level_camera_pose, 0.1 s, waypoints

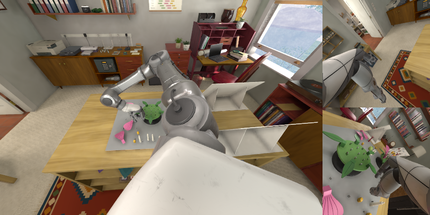R -144 567 448, 17 97 -19, 97 -12 22, 20, tips 14 26 134, 16 76 135, 7 47 79, -11 43 71. L -563 214 -27, 0 100 0, 90 0 -43, 104, tips 9 10 133, 25 -112 135, 6 -113 135, -11 -113 131. Base. Head -65 45. Camera 697, 0 71 70, 100 0 0
R464642362517597481597488522020t500500500i500500500m500500500r500500500 L359553243500600500590500457104t500500500i500500500m500500500r500500500 B500500500 E500500

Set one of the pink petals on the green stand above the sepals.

R455646355522594473593489534020m500500501 L360553243500600500590500457104 E501500
